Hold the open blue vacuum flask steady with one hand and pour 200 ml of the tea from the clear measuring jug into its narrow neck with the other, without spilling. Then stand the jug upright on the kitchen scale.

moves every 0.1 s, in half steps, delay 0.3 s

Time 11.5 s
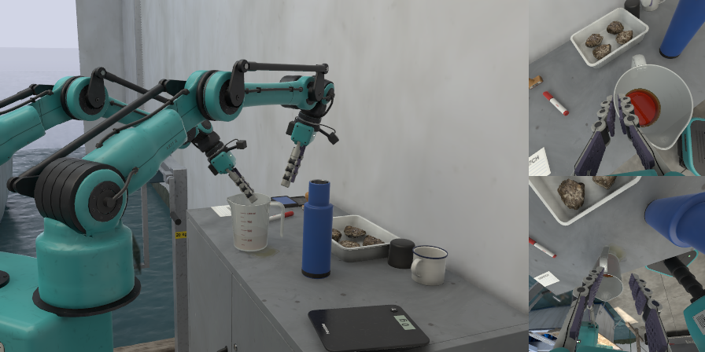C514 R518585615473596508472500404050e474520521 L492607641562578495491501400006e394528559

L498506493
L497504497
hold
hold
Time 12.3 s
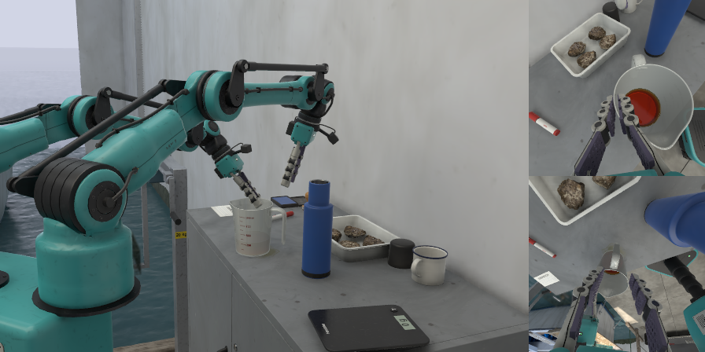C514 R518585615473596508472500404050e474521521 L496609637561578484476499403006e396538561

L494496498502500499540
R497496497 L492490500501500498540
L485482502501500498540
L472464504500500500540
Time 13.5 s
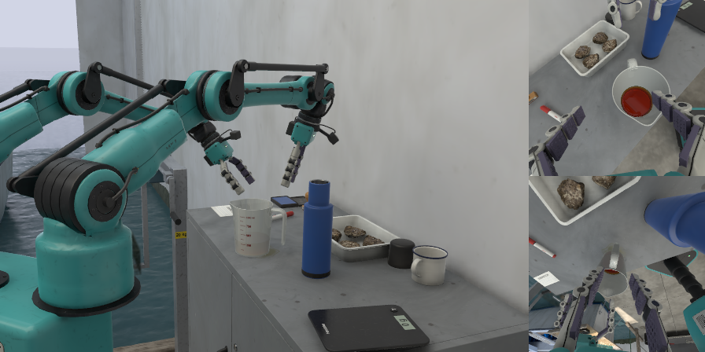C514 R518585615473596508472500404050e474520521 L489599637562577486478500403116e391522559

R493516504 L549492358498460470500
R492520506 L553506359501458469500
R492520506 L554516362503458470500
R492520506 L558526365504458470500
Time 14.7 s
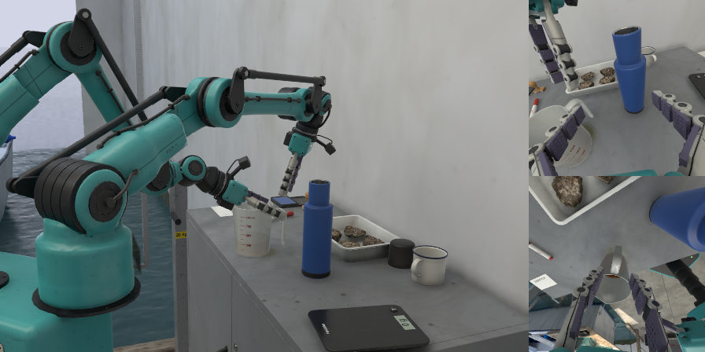C514 R517593617473596508472500404050e474524523 L509601583583545533537500407116e403499527

R491516502 L538532478503486490500
R491514502 L532526488
R492512500 L524520496501494496500
L514512502
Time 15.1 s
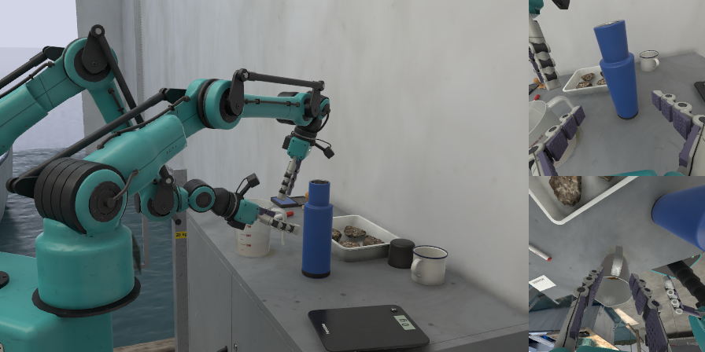C514 R516596617473596508472500404050e473525523 L515606577582539542546500411116e412507523

R494502498 L508506502
hold
hold
hold
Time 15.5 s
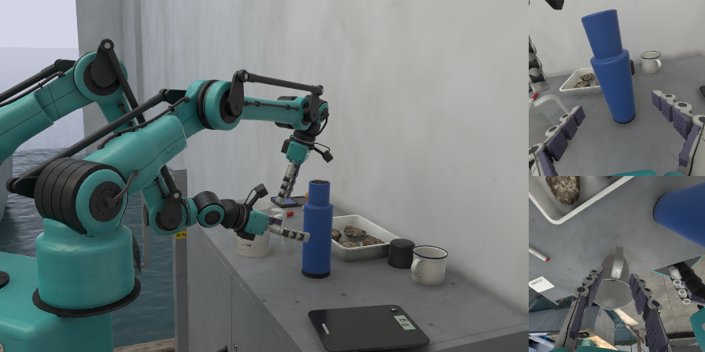C514 R515599618473596508472500404050e473525524 L520611575581535547550500414116e416512522

hold
R496506499500498500492 L502498501
R492516500 L509502505
R485540500 L525510513
R480562503500498500500 L539518524
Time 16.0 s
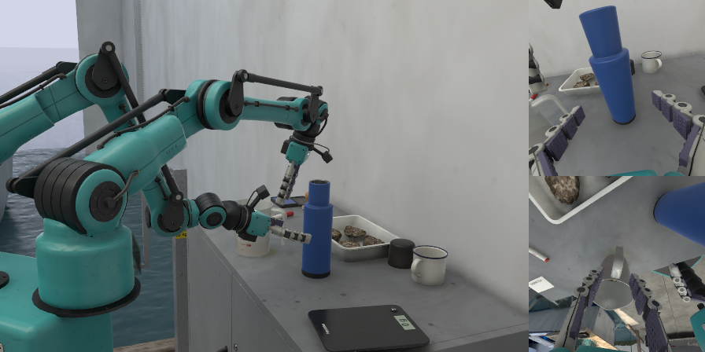C514 R515599618473596508472500404050e473525524 L521612575581535547551500414116e417513522

R476578504 L553526532
R474584505500496500500 L560528536
R474578505 L560526536
R476568504 L553522532
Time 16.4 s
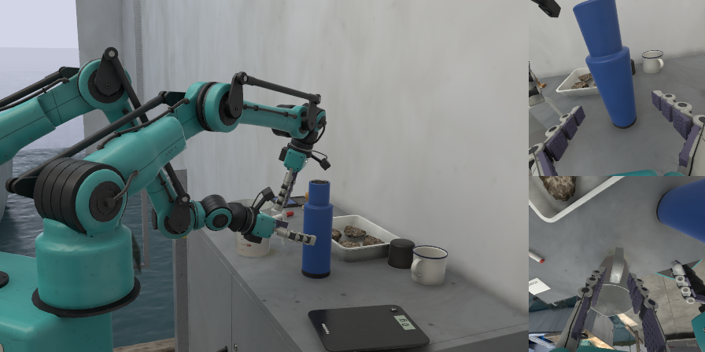C514 R514606618473596508473500404042e473527524 L525614578581535547551500414116e418516522

R481548501 L537514523
R487530501 L523508513
hold
L504498501
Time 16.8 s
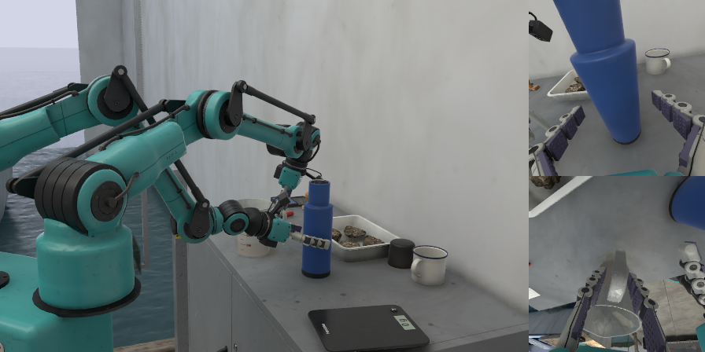C514 R510618619472596507474500403042e472531526 L535618583581535547551500414116e421524524

hold
L498496499
hold
hold
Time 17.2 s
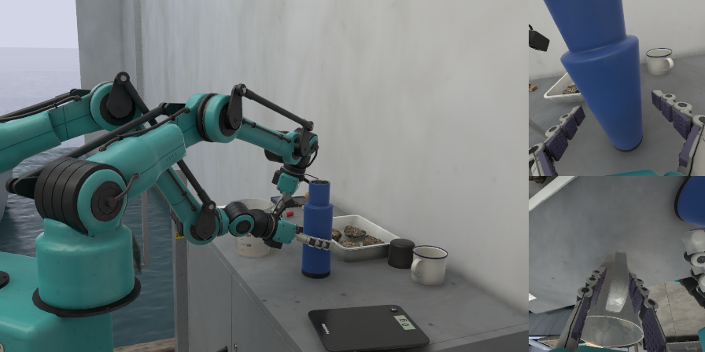C514 R509621619472596507474500403042e472532527 L537619584581535547551500414116e422527525

R497496497500500500460 L496496499500500500460
R497496497500500500460 L498496499500500500460
R496496499500500500460 L498496499500500500460
R496496499
L496496499500500500463
hold
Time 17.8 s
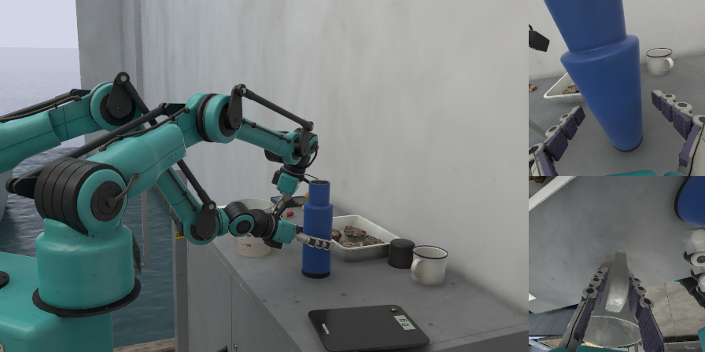C514 R509621619472596507474500403022e472532527 L537620584581535547551500414115e422527525

hold
hold
hold
hold
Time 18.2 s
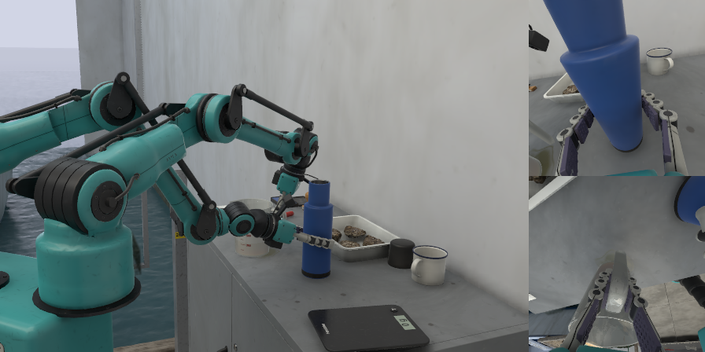C514 R509621619472596507474500403019e472533527 L537620585581536547551500414076e422527525

hold
hold
R496494499
R496490499
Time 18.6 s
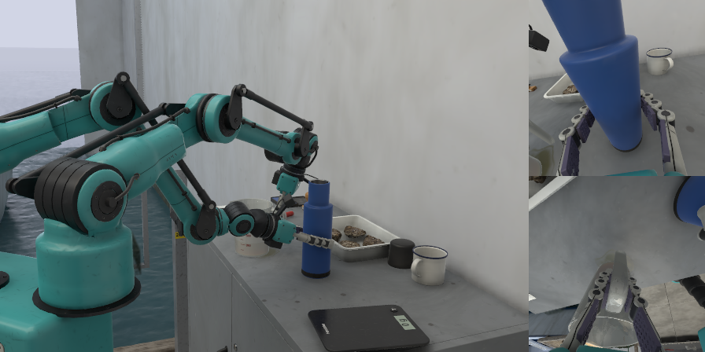C514 R509621619472596507474500403019e472533527 L537620584581536547551500414072e422527525

R499482498
R499470498501502498500
R500448494
R500430492501502498500
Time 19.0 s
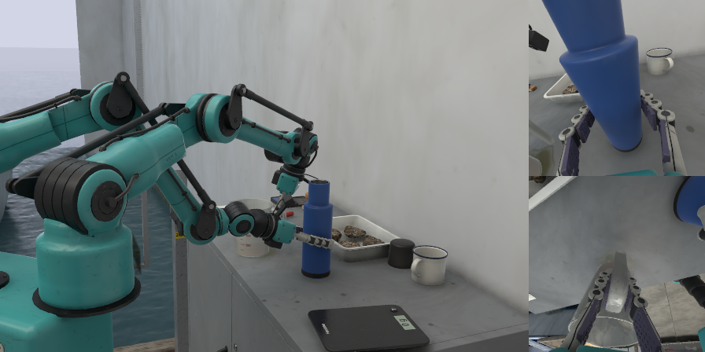C514 R509621619473596507474500403019e472532527 L537620585581536547551500414072e422527525

R502404486500504500500
R506388481501504498500
R508374473499506498500
R511366468499508496500
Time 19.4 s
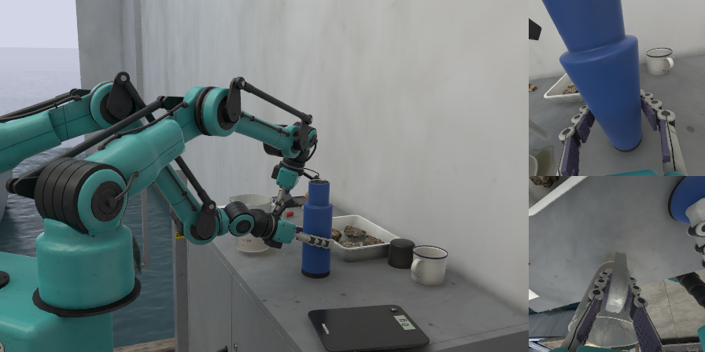C514 R509616619474596507474500404019e471528526 L537620585581536547551500414072e422527525

R513362462497510495500
R518362457498510493500
R522364452498510493500
R523366448498512491500
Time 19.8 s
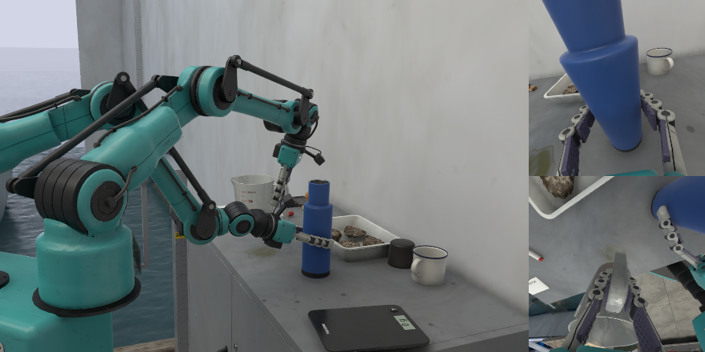C514 R511599616477597507471500404019e469517522 L537620585581535547551500414072e422527525

R526368445496512491500
R531370442495514488500
R537374438493514488500
R540378432494516486500
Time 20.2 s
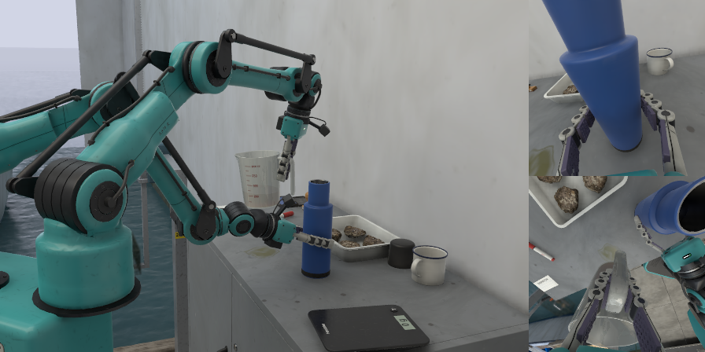C514 R515579609481598507466500406019e467505515 L537620585581535547551500414072e422527525

R546384428492516485500
R549388423492516483500
R559398417489518480500
R565406412488520478500
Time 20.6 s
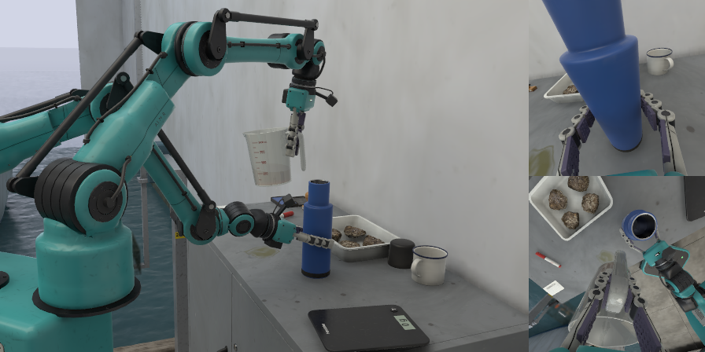C514 R519562602488599505459500409019e465497509 L537620585581535547551500414072e422527525

R573422406486522475500
R578436402482522474500
R586460398481524472500
R590482397477524471500
